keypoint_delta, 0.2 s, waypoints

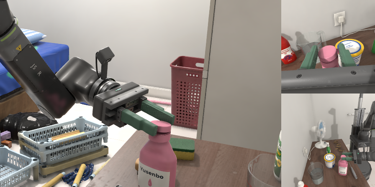R 48 287 676, 77 16 -61, -63 6 -78, 44. Camera 496, 2 32 95, 100 -5 0

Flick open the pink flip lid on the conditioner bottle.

R507497508485517483499483500
